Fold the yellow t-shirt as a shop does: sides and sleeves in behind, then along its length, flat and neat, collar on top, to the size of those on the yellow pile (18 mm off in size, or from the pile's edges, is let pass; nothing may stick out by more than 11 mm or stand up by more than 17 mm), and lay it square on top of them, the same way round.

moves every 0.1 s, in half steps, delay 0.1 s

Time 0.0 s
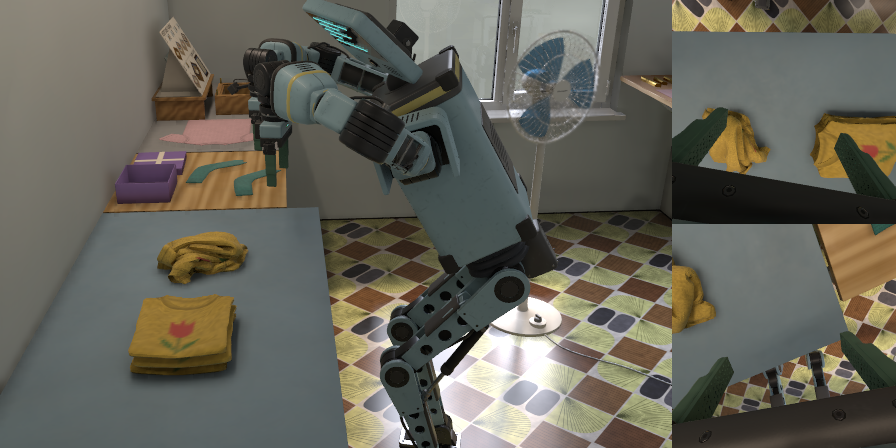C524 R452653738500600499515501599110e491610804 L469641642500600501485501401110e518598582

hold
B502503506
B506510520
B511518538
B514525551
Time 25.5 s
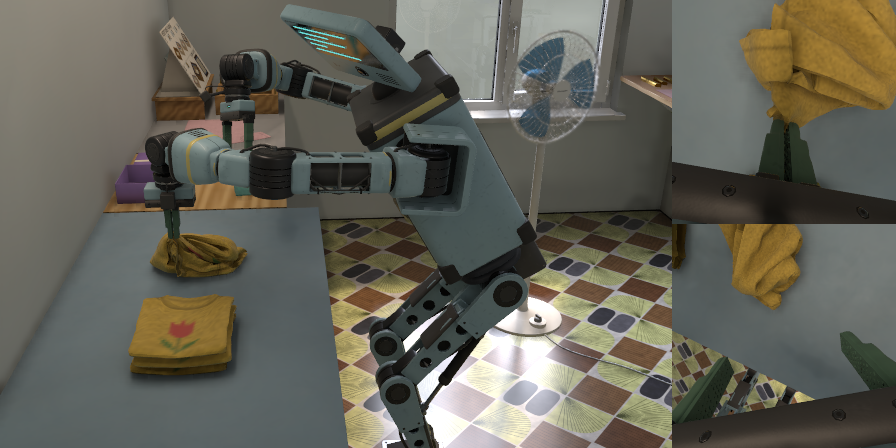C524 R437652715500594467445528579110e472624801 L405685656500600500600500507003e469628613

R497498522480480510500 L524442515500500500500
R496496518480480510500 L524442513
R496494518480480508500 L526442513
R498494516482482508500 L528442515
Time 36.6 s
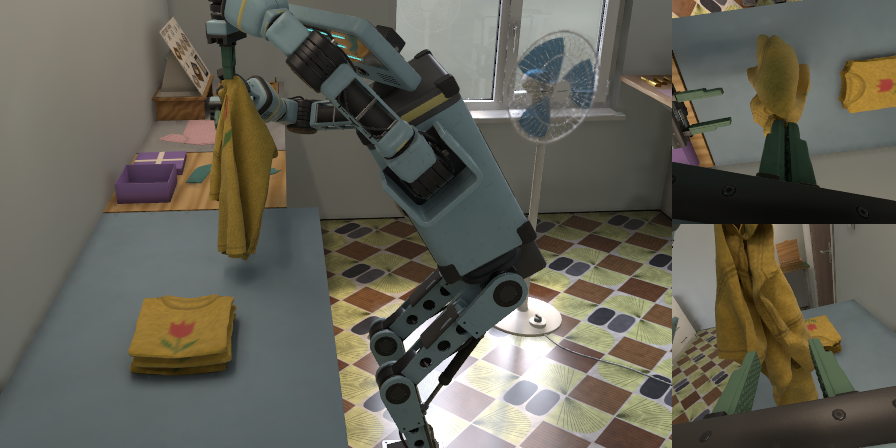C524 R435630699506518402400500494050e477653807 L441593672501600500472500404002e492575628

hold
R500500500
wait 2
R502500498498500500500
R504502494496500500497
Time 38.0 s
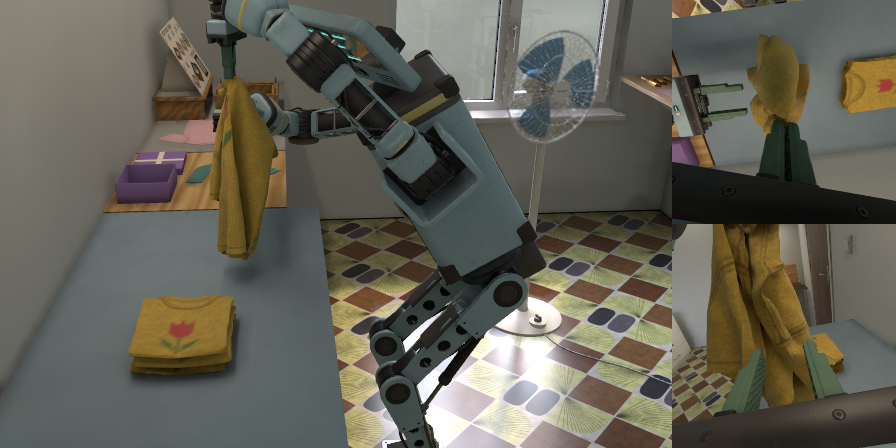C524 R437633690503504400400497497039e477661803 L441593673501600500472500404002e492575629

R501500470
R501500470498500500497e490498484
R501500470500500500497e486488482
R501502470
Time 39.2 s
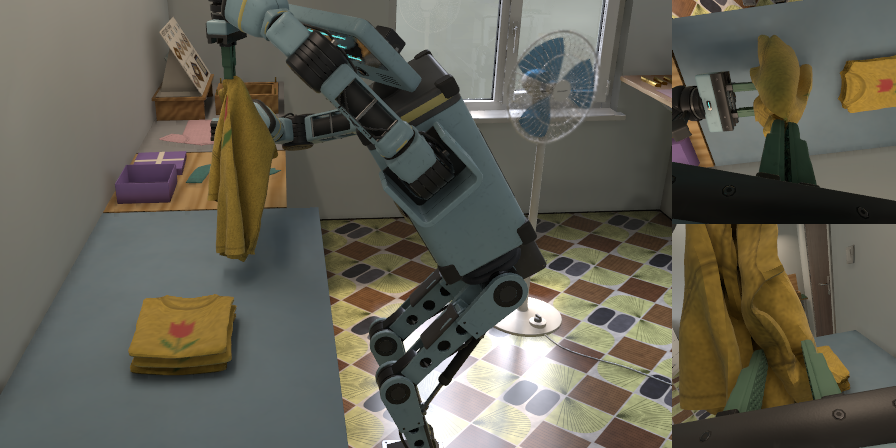C524 R437633676502500400400496498036e472662794 L441593673501600500472500404002e492575629

hold
hold
hold
hold
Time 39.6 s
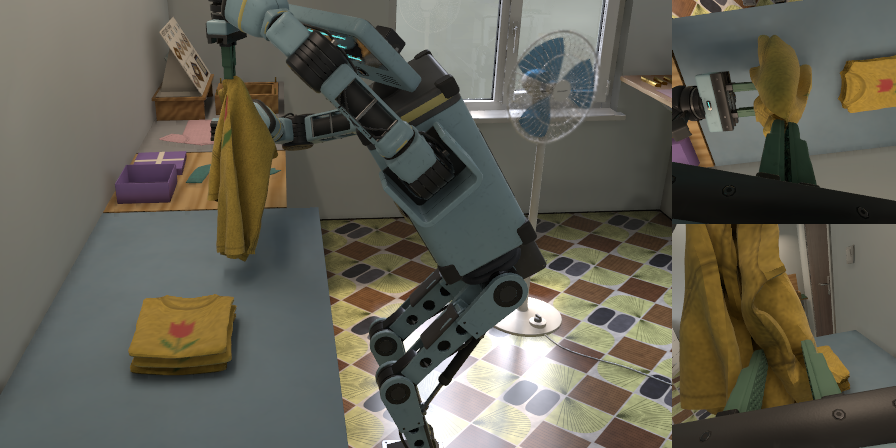C524 R437633676502500400400496498036e472662794 L441593673501600500472500404002e492575629

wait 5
R500500500500500500492
R500500498
R500500494500500500483
R500500492
R500500494500500500491
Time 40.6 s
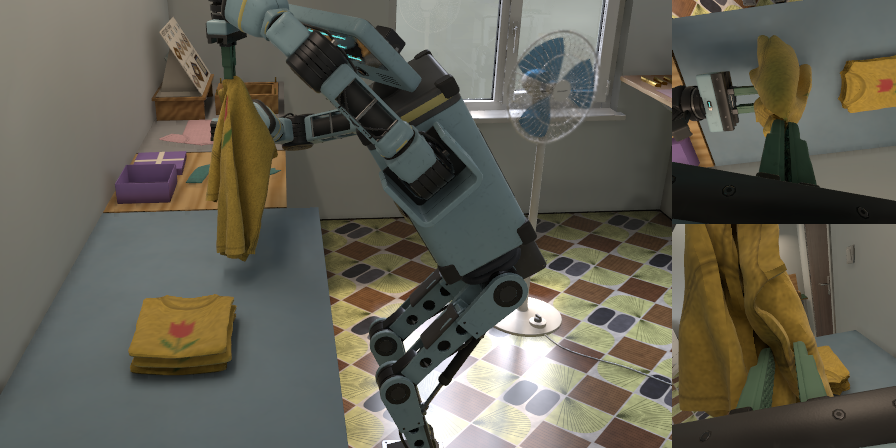C524 R437633676502500400400496498018e472662794 L441593673501600500472500404002e492575629

R500500496
hold
hold
R500500500500500500495
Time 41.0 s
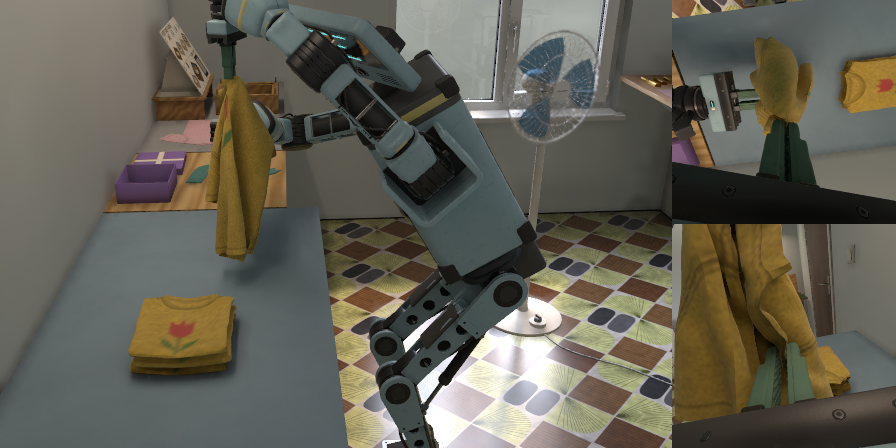C524 R437633675502500400400496498008e471662793 L441593673501600500472500404002e492575629

hold
hold
hold
hold
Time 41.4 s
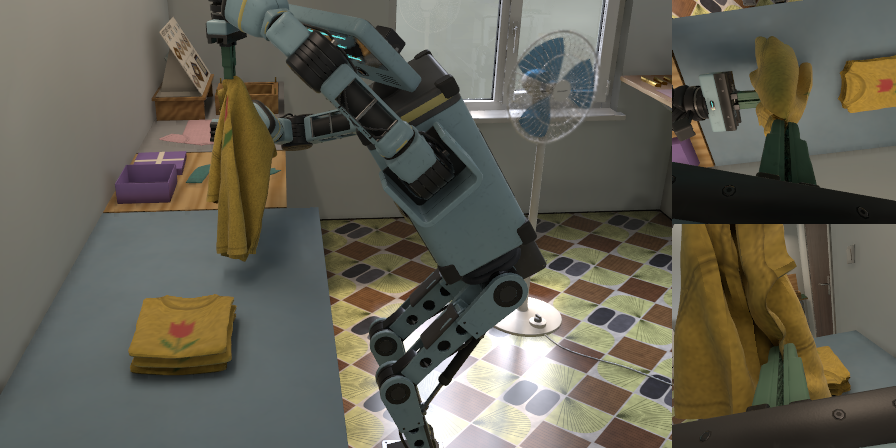C524 R437633675502500400400496498002e471662793 L441593673501600500472500404002e492575629

hold
hold
hold
hold
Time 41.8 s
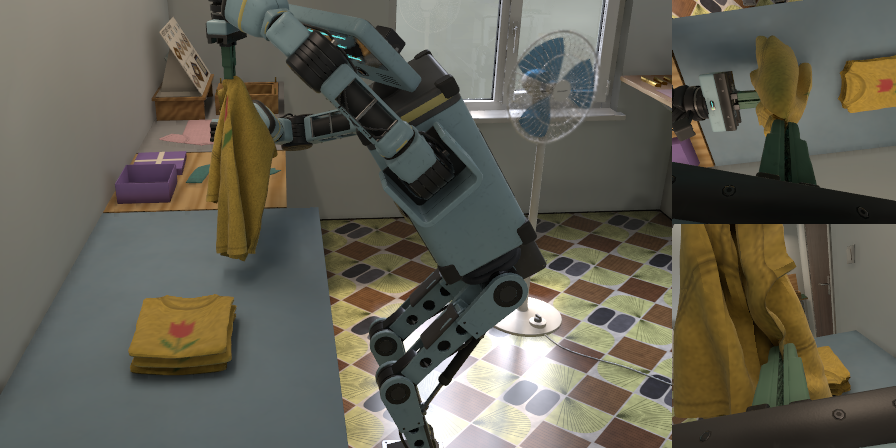C524 R437633675502500400400496498002e471662793 L441593673501600500472500404002e492575629

hold
hold
hold
R502496502504500500500 L500500498
R502494508508500500500 L500502498502500500500
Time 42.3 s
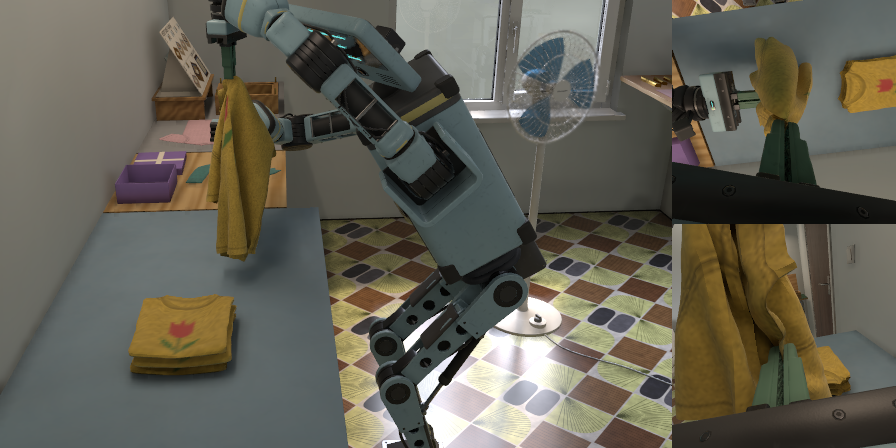C524 R437633675502500400400496498002e471662793 L441593673501600500472500404002e492575629

R502488516514498500500 L502504496506498500500e506496482
R503484522522498499500 L502506496510496502500
R505480526528498499500 L502506494510496502500
R505478530530498499500 L502508492512494500500
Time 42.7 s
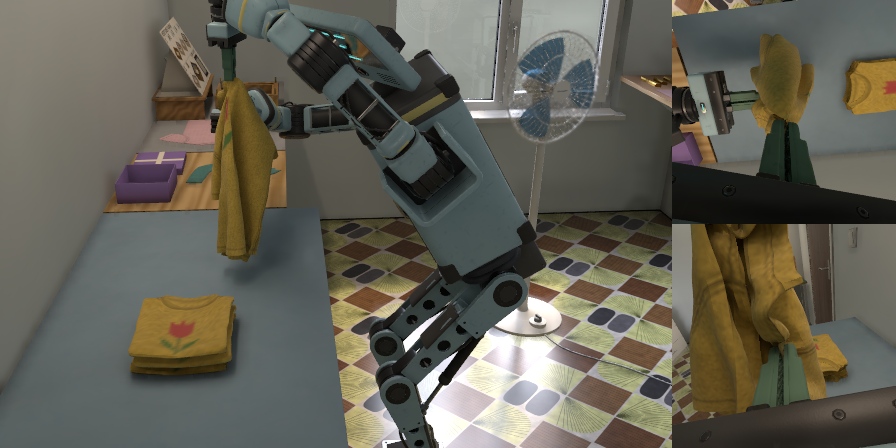C524 R438630679503513401400496497002e470654796 L441594672500600505474505403002e493575625

R505476532532498497500e496426514 L502510494514494500500
R505476530532498497500e496426506 L502510494514494500500
R505476528532498499500e498430502 L502510494512496500500
R505476526532498499500 L502510496512496502500
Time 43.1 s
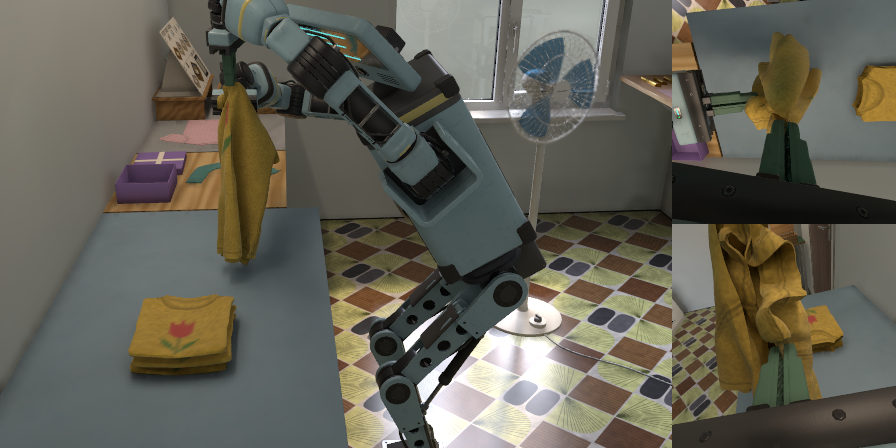C524 R439625685505535406400499494002e470639799 L442596670500599514479514403002e493576617

R505478526534498501500 L504512496514496500500e495520462
R505478526534500501500 L504512496514496500500e491524462
R503478524532500501500 L502514494512496500500
R503476526532500503500 L504512496512496500500
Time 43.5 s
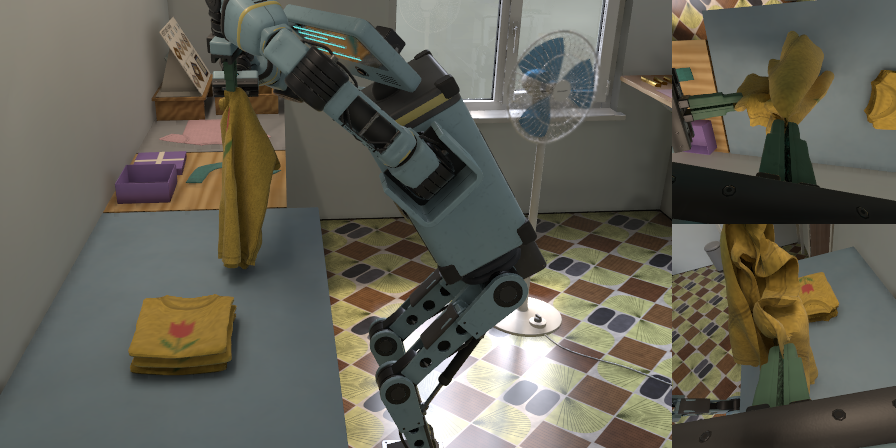C524 R440620691505557418400500494002e470625798 L442599669499597524482523404002e492580610

R505478526532500503500 L504514496512496500500
R505478524532500503500 L504516496512496500500e495524466
R505476522532500501500 L504516496514496500500e493528466
R504476520532500501500 L504516498514496498500e495528468
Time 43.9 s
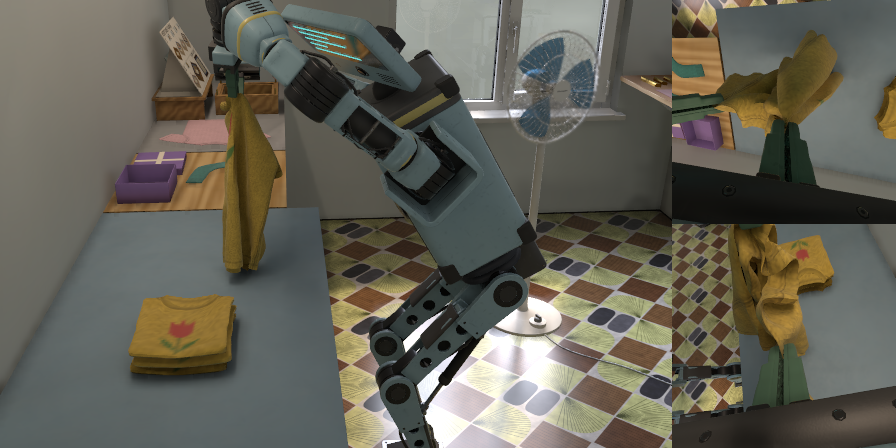C524 R441615696504575434400500493002e470614793 L443602668498595532485531406002e492584602

R504474518532500503500 L504516500512498498500
R504472518532500503500 L504516500512498500500
R504472516532502503500 L504516502516494500500e497530466
R504470514532500503500 L504516506520492498500e493540466
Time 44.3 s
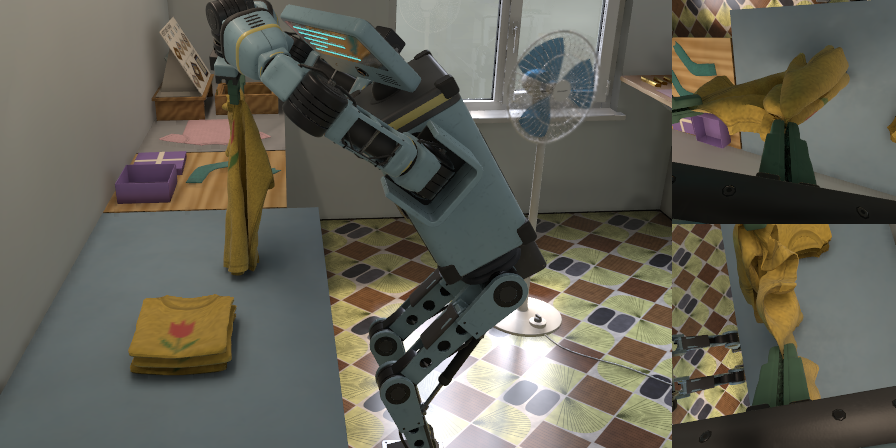C524 R442610700503589454400500493002e471602786 L444605668498591541488540409002e492589596

R504468512532500501500 L504516508524492495500e497540464
R504466512532500501500 L506516510526490493500
R504462512534500503500 L506514514526490493500
R506462512532500503500e525450443 L506516514526490493500
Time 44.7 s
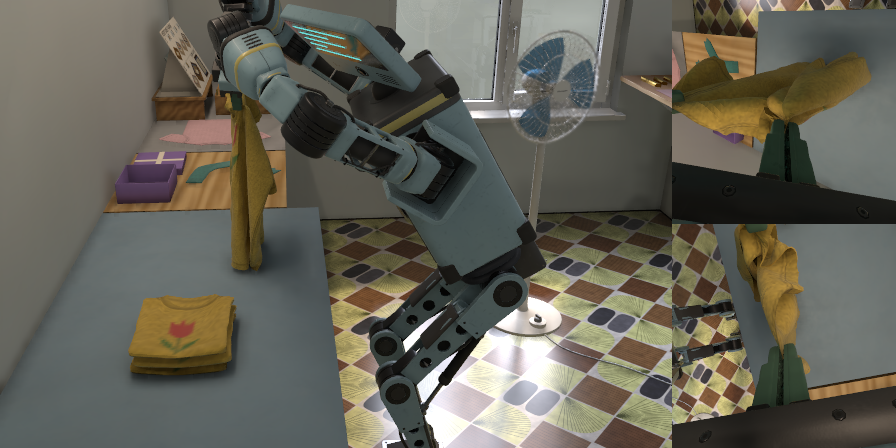C524 R443603703502596473400500493002e474592775 L445608670497584554495554416002e491597588

R506466510528500503500e535444451 L506514514524492495500
R506470508524500501500e545440457 L506512514522492495500
R504478506518500502500e539452465 L504508510516494498500
R502486504510500502500e527468477 L502506506510496498500
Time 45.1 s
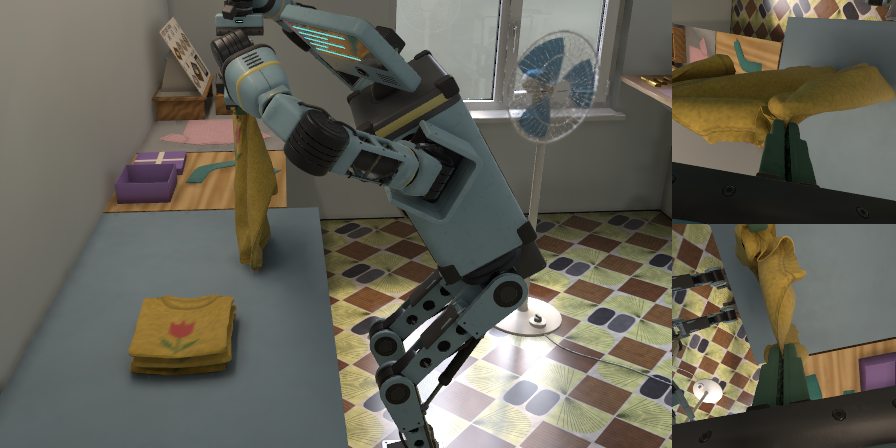C524 R444595705500600496400500493002e481580764 L446612673496573569503569427002e492603582

R498494502e514484490
R498498502502500500500e504494496
R500500502
hold
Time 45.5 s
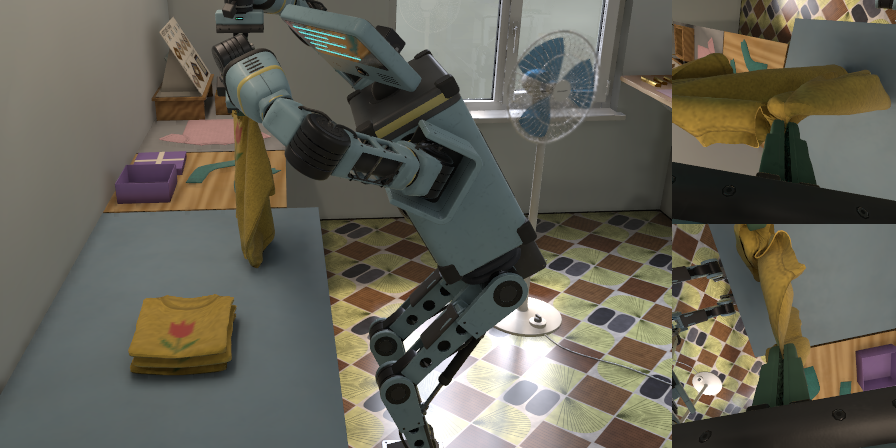C524 R444594705500600500400500493002e485576761 L446612674496571571504571429002e493605580

hold
hold
hold
hold
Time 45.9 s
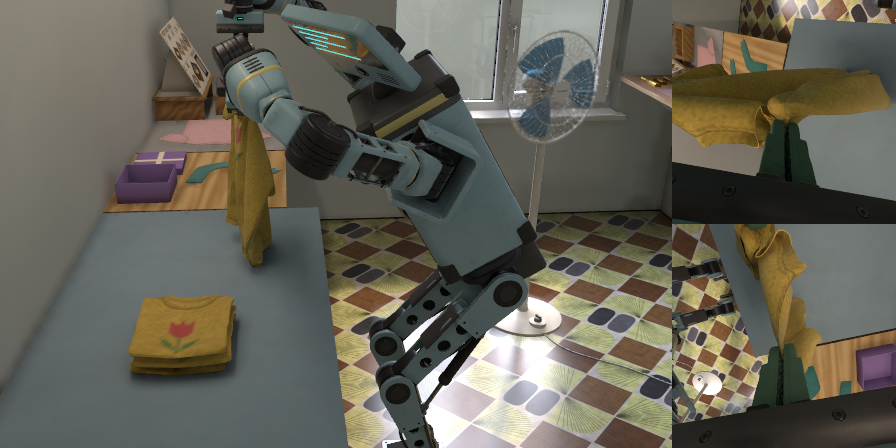C524 R444594705500600500400500493002e485576761 L446612673496571571504571429002e493605580

L500500498500500500510
L500502496500500500522
L500504492
L500506490500500500517
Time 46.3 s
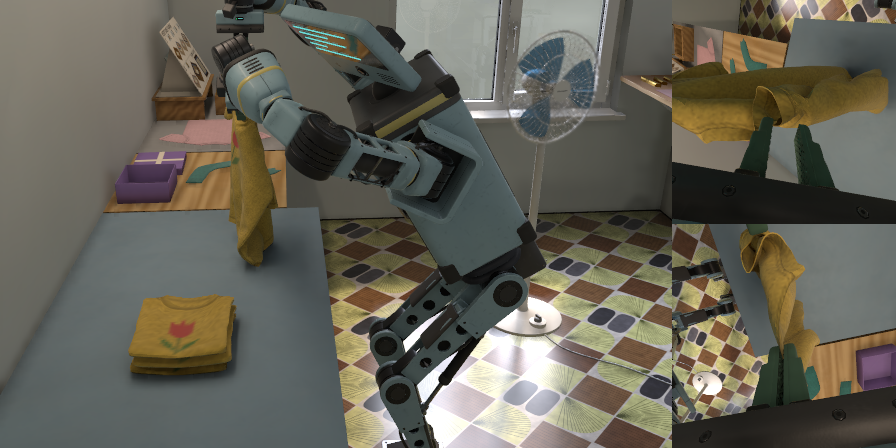C524 R444594705500600500400500493002e485576761 L446612673496571571504571429024e493605580

L502506486502496496500
L502508484504492492503
L502512482506488484500
L502514480509482478500
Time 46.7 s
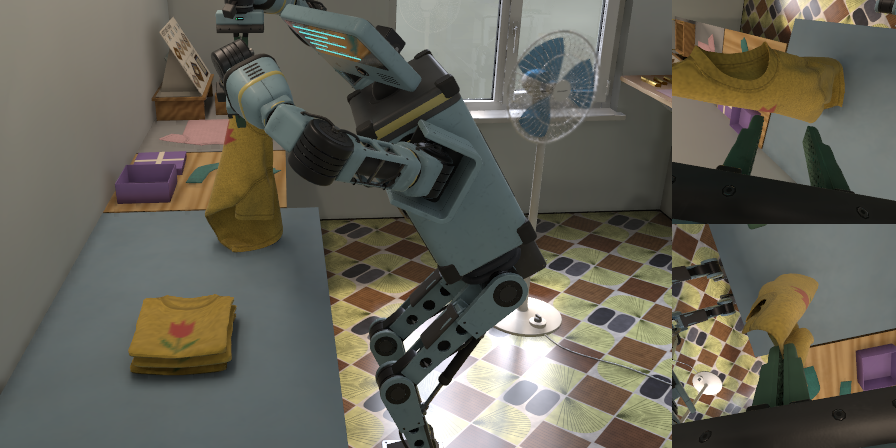C524 R444594705500600500400500493002e485576761 L446614670496570572510572431041e494607578

L502514480511480476500
L503516478511480476503
L503516478511480474500
L501518478511480474500
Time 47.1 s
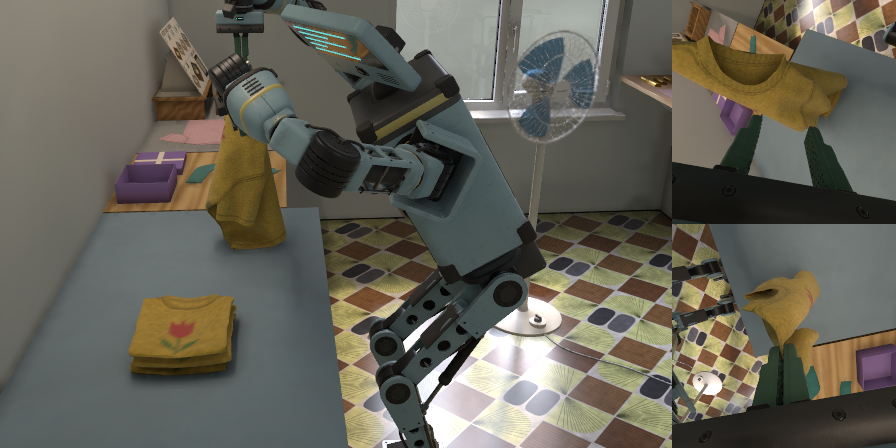C524 R444594705500600500400500493002e485576761 L447617665497564577534573440044e497611573

L502520480509480476500
L502522482509480476503e523510479
L502524482511480476500
L502524484511480476500
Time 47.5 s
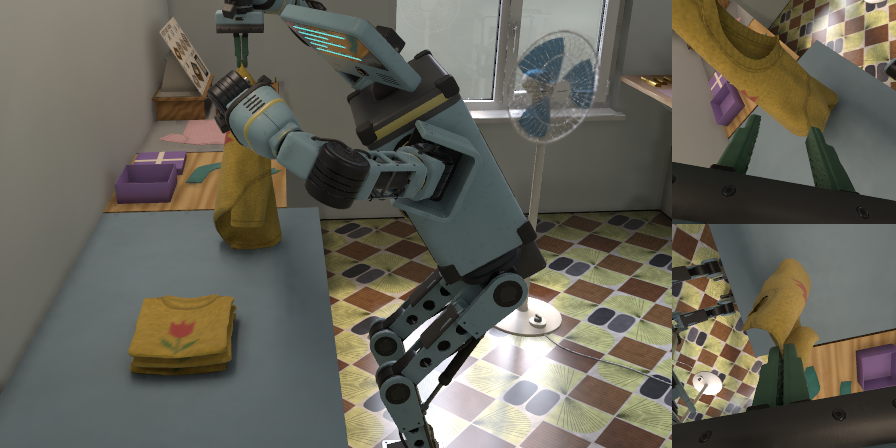C524 R444594705500600500400500493002e485576761 L447622661497558581555568453047e502614568

L502526488511480474500
L500526490511480474500
L500528494511482474500
L500530500513484476503
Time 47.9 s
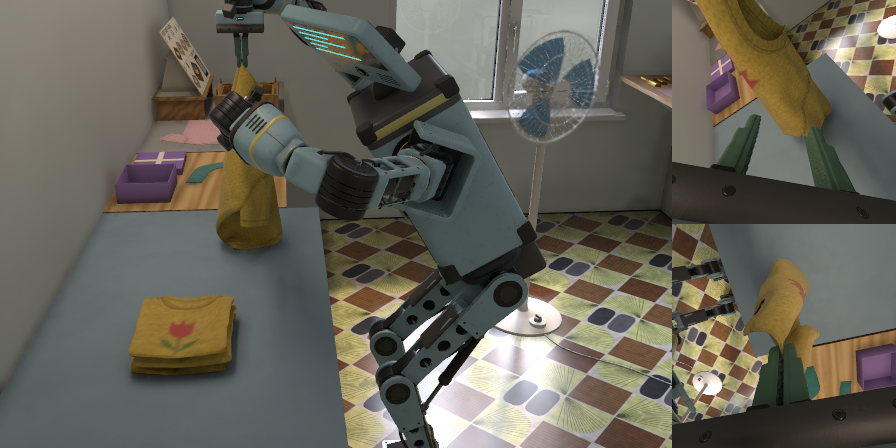C524 R444594705500600500400500493002e485576761 L447628658496552585574559468047e506619564

L500532502515488476500
L502532504517490474500
L502536506519490474500
L502538508519492474500
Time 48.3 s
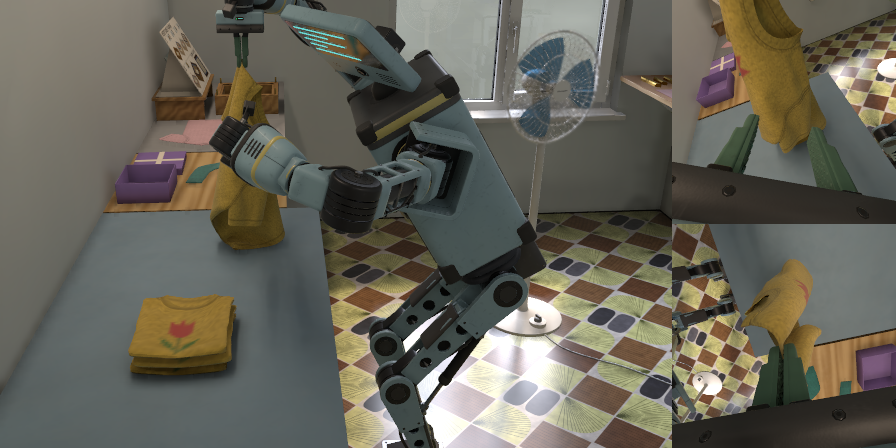C524 R444594705500600500400500493002e485576761 L447635659497542591587546482050e508624562

L500542512519492474500
L498544512519490474500e500528498
L500546514519492474500e498528500
L500548516519492474500e498532500
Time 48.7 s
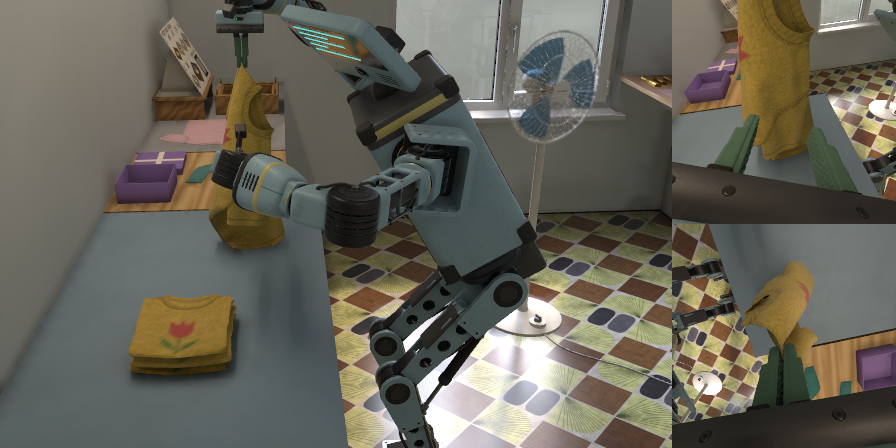C524 R444594705500600500400500493002e485576761 L447643661498530595594532492050e509631561

L500552520519490474500
L498552520519490474500
L498548520517492476500
L498542518513494480500
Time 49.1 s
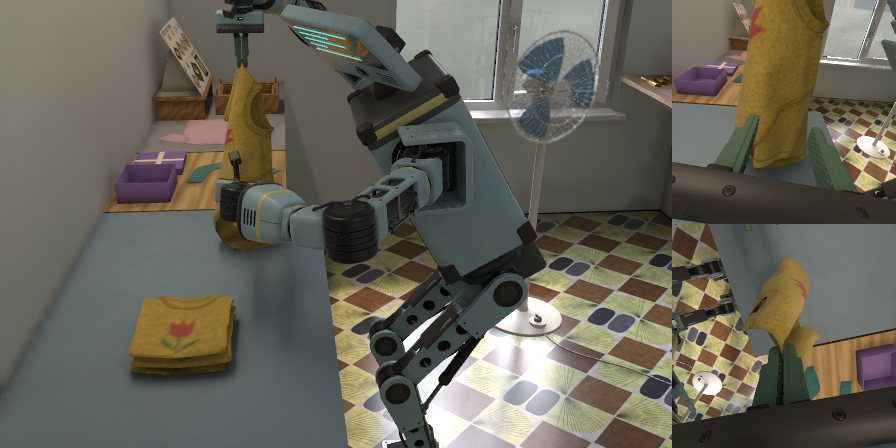C524 R444594705500600500400500493002e485576761 L447654665496517598599513502050e508639561

L498530514510496486500
L498518508506496492500
L500510504
L502502500502500500500
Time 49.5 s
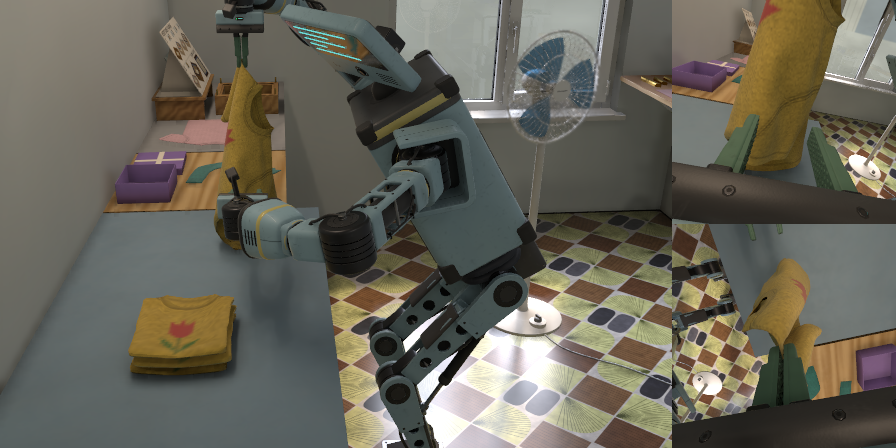C524 R444594705500600500400500493002e485576761 L446661668493509599600500507050e507645563

L500500500
hold
hold
hold
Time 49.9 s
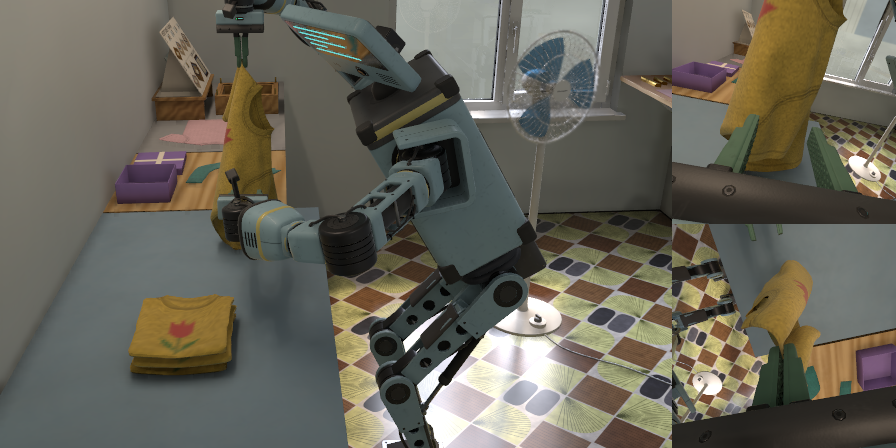C524 R444594705500600500400500493002e485576761 L446662668494509599600501506050e507646563

hold
hold
hold
hold
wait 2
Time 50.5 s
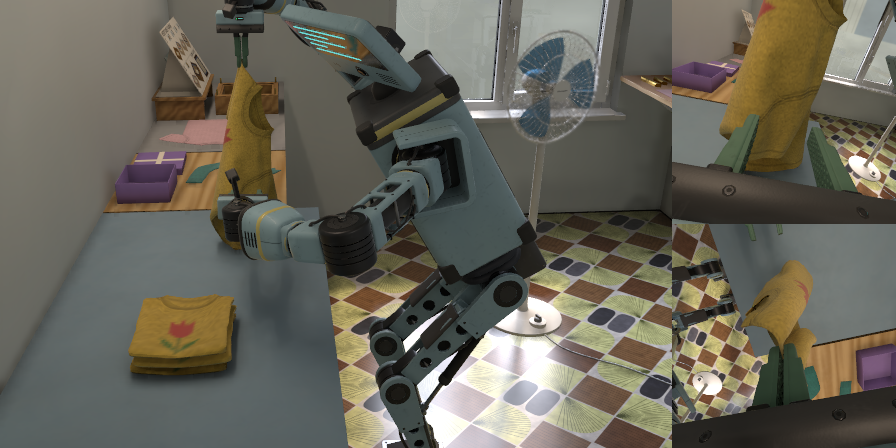C524 R444594705500600500400500493002e485576761 L446661668494509599600501506050e507646563

hold
hold
hold
hold
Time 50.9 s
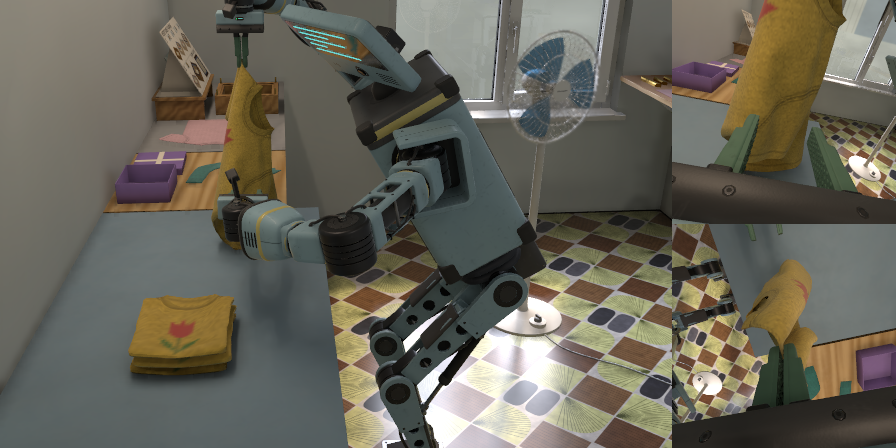C524 R444594705500600500400500493002e485576761 L446661668494509599600501506050e507646563

hold
hold
hold
hold
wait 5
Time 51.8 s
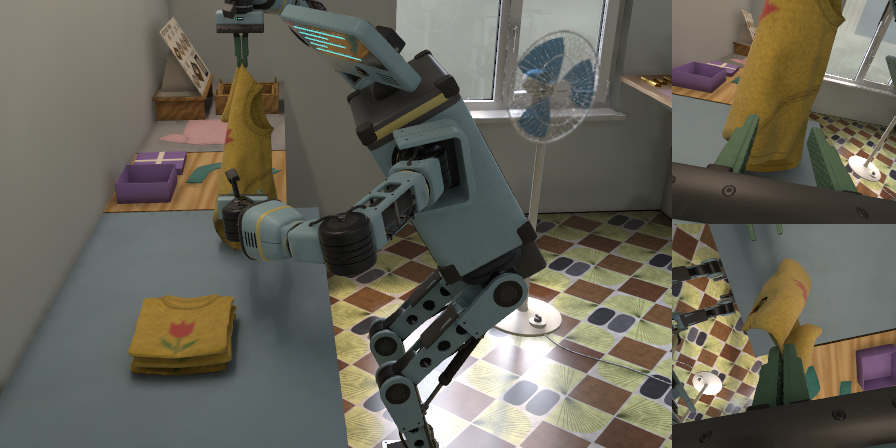C524 R444594705500600500400500493002e485576761 L446661668494509599600501506050e507646563

hold
hold
hold
hold
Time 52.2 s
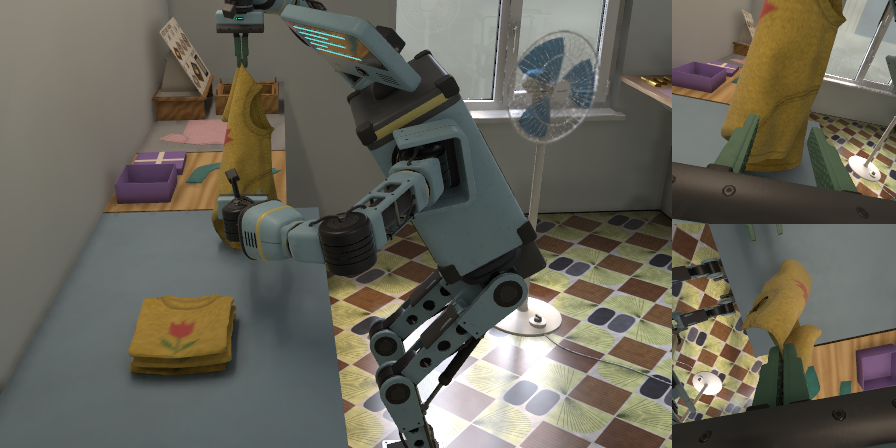C524 R444594705500600500400500493002e485576761 L446661668494509599600501506050e507646563

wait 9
R500500500500504500500
R500500500500508500500
R500500500500514500500
R500498500500520500500
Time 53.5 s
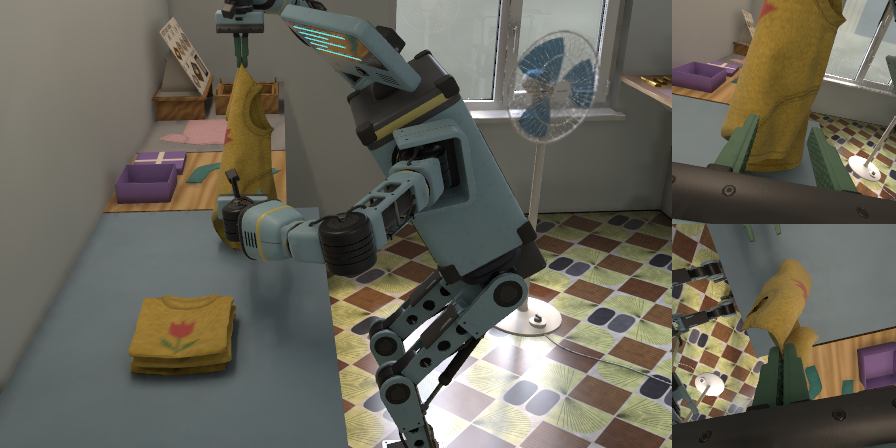C524 R444594705500600500400500496002e485576761 L446661668494509599600501506050e507646563

R500498500500524500500
R500500500500528500500
R500500500500530500500
R500500500500530500500
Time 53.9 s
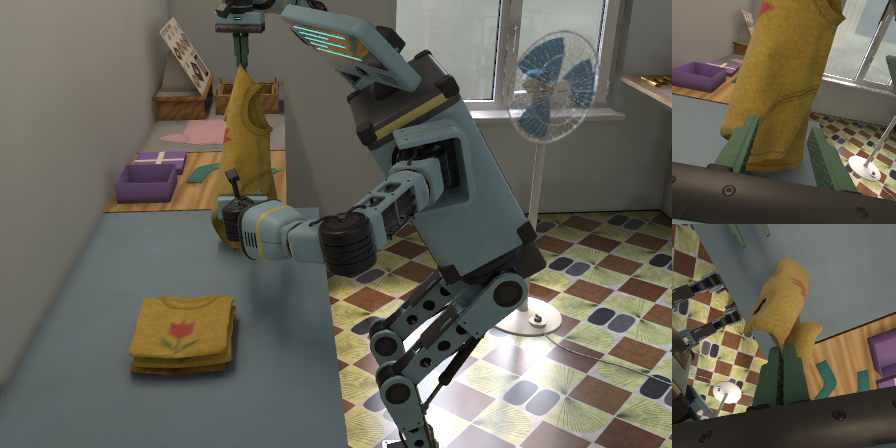C524 R444594705500600500401500514002e485575761 L446661668494509599600501506050e507646563

R500500500498530500500
R500500500498530500500e508492500
R500500500500530500500
R502500498500530500500
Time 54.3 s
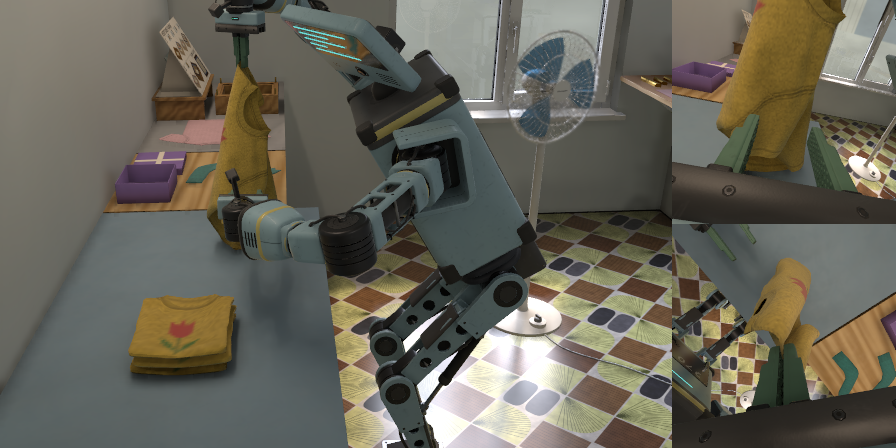C524 R444594705500600500407500536002e486574761 L446662668494509599600501506050e507646563

R500498500500530500500
R500498502500528500500
R500500500500528500500
R500500500500530500500
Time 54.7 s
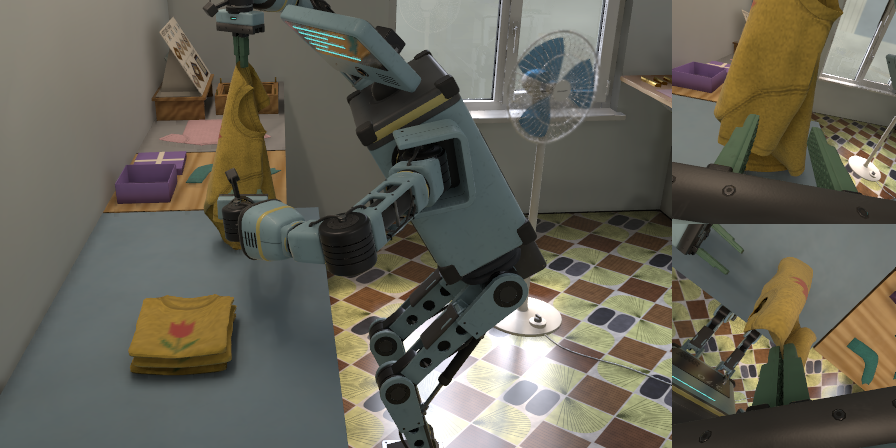C524 R444594705500600500417500555002e487574761 L446661668494509599600501506050e507646563

R500500500500530500500
R500500500500530500500
R500500500500530500500
R500500500500530500500
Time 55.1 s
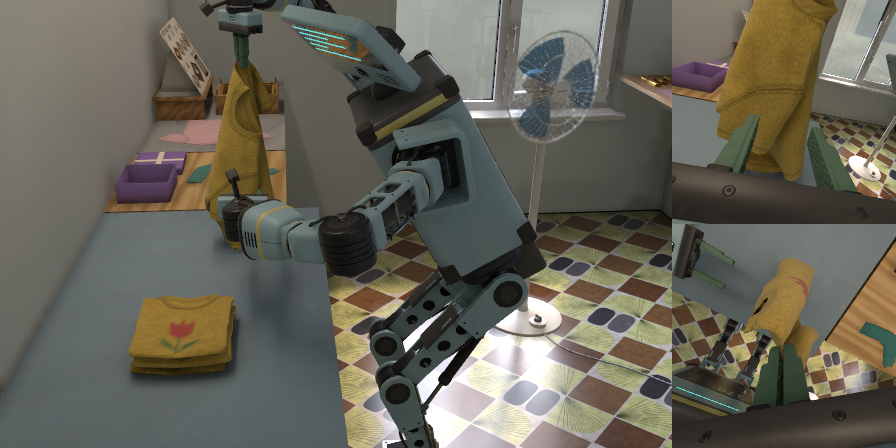C524 R444594705500600500431500573002e488573760 L446661668494509599600501506050e507646563

R500500500500530500500
R500500500500528500500
R500498500500528500500
R500498500500530500500
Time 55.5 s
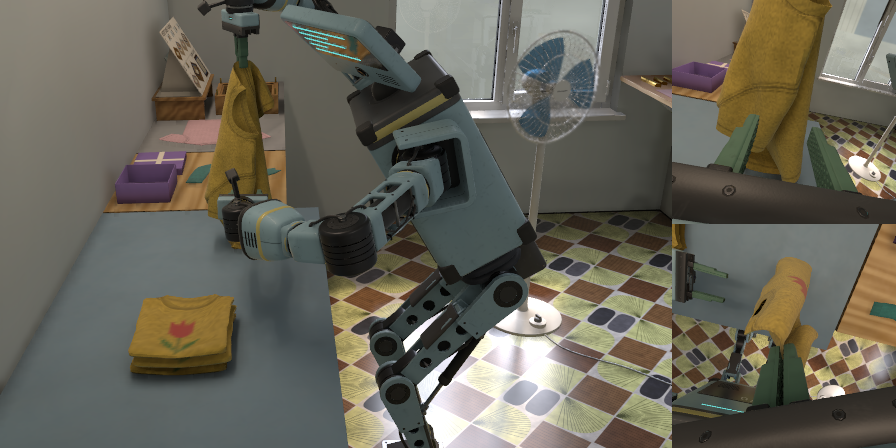C524 R444594705500600500449500586002e488573760 L446661668494509599600501506050e507646563

R500500500500530500500
R500500500500530500500
R500500500498530500500
R500500500498528500500
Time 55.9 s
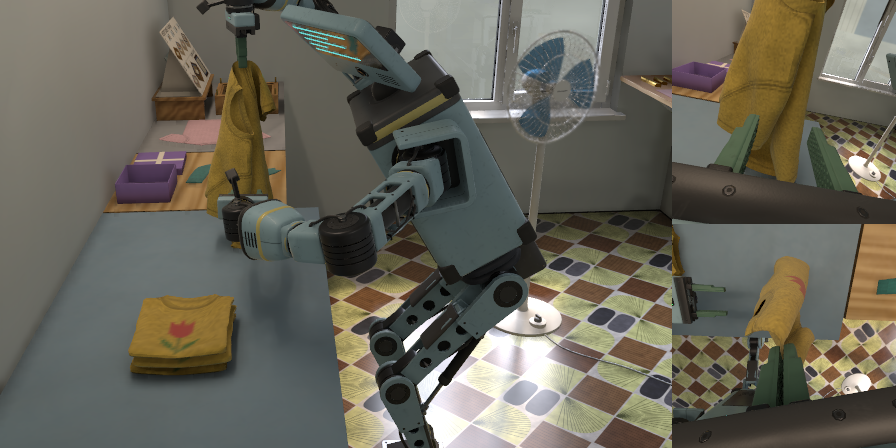C524 R444594705500600500470500595002e488573760 L446661668494509599600501506050e507646563

R500500500500526500500
R500500500500524500500
R500500500500516500500
R500498500500510500500
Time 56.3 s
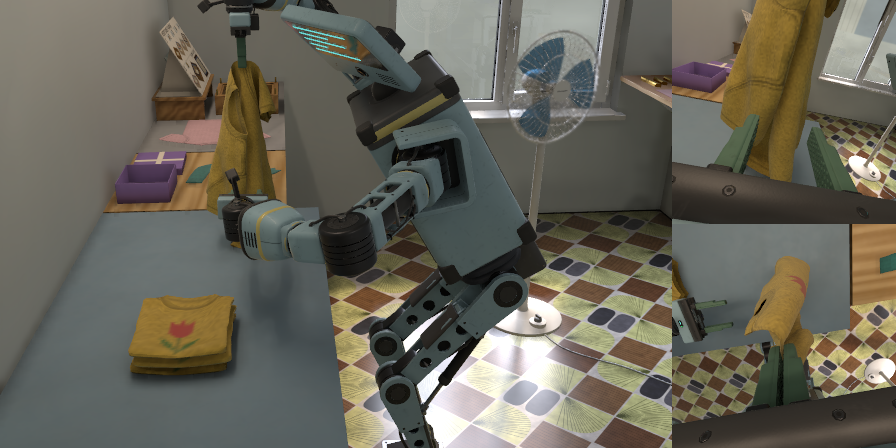C524 R444594705500600500490500599002e488573760 L446661668494509599600501506050e507646563

hold
hold
hold
hold
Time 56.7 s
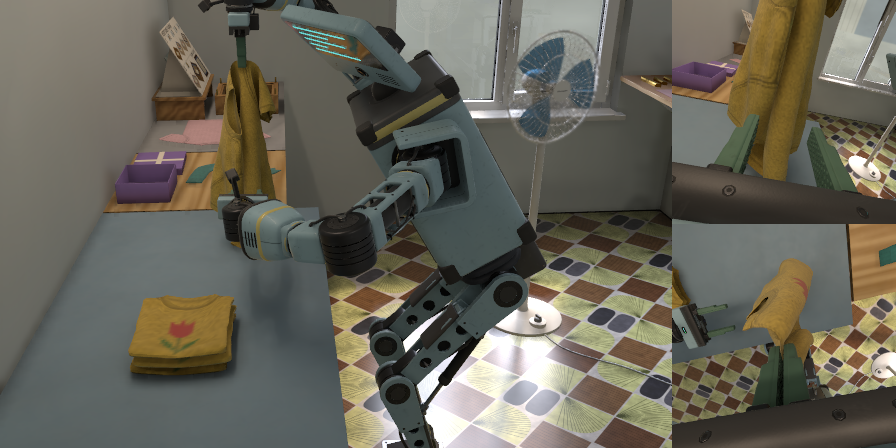C524 R444594705500600500494500600002e488573760 L446661668494509599600501506050e507646563

hold
hold
hold
hold
hold
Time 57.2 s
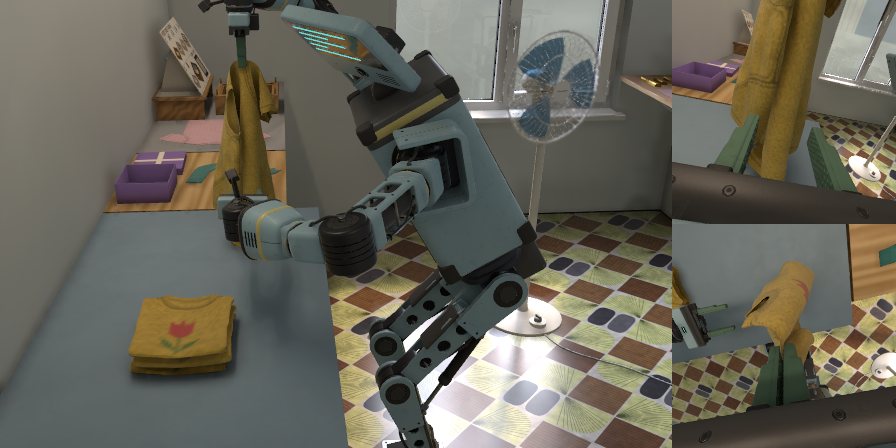C524 R444594705500600500494500600002e488573760 L446661668494509599600501506050e507646563

hold
hold
hold
hold
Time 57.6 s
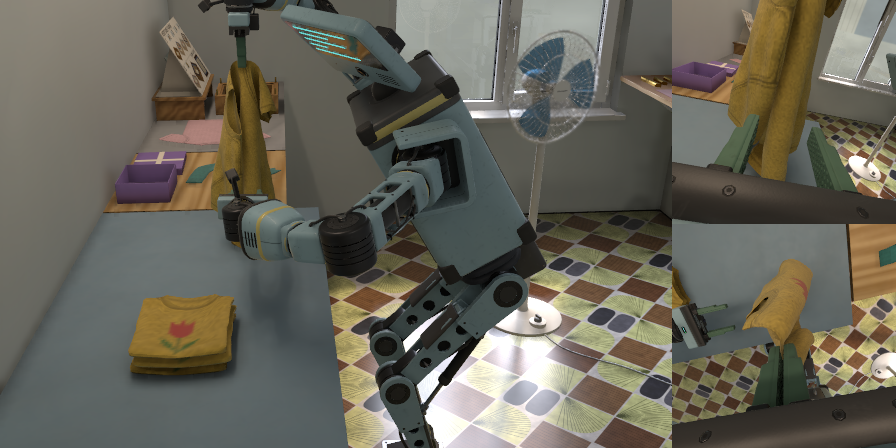C524 R444594705500600500494500600002e488573760 L446661668494509599600501506050e507646563

hold
hold
hold
hold
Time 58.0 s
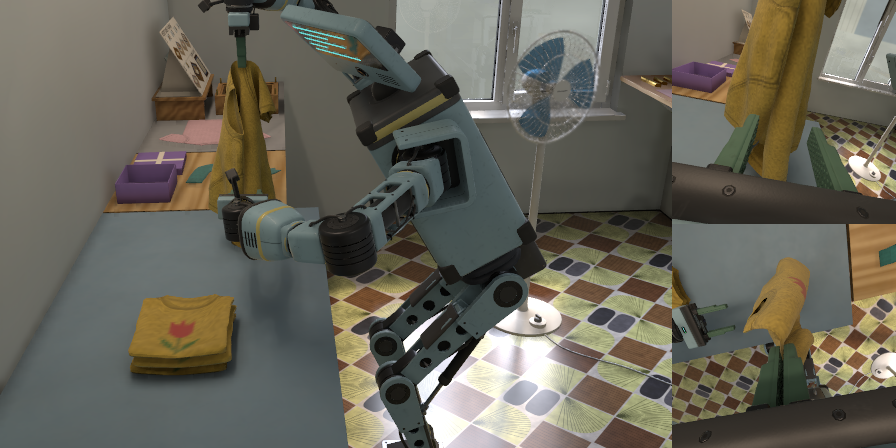C524 R444594705500600500494500600002e488573760 L446661668494509599600501506050e507646563

hold
hold
hold
hold
hold
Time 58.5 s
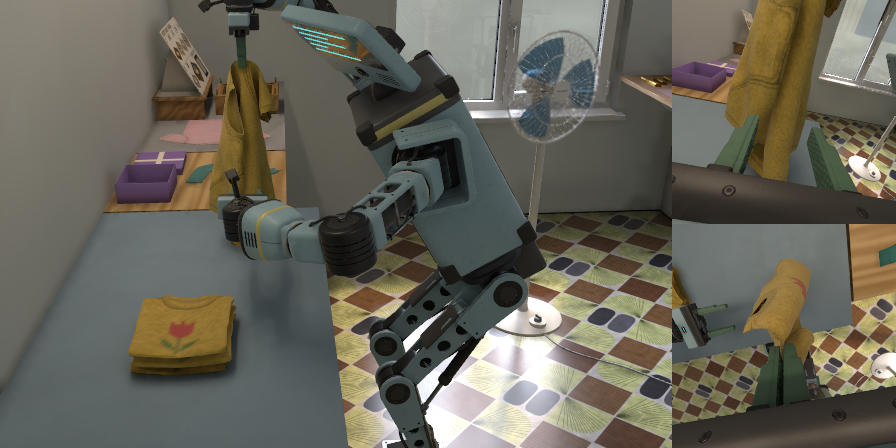C524 R444594705500600500494500600002e488573760 L446661668494509599600501506050e507646563

hold
hold
hold
hold
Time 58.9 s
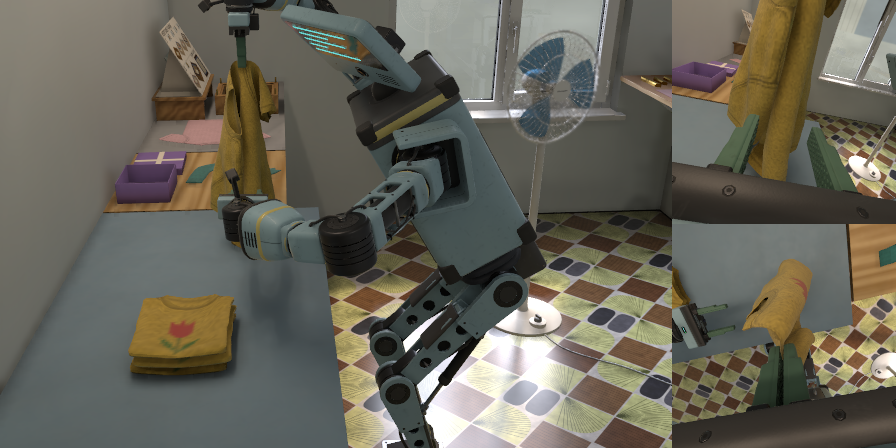C524 R444594705500600500494500600002e488573760 L446661668494509599600501506050e507646563

hold
hold
L500494502
L500484506500500500496
L500470514502500500500
